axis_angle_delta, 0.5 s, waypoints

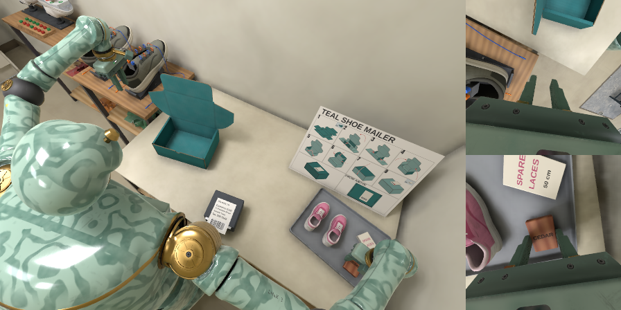R 249 -735 27, 0 -2 -100, -44 -90 2, 49. L 588 285 265, -1 0 -100, -100 2 1, 28. Base. Camera 70 -334 840, 50 15 -85, 30 -95 1

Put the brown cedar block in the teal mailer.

right position: 1.0 2.4 6.7; rotation: 0.94 -0.32 -0.09 0.5; gripper: 3.9
left position: 0.0 0.0 0.0; rotation: -0.42 0.23 0.88 0.1
base: 0.0 0.0 0.0
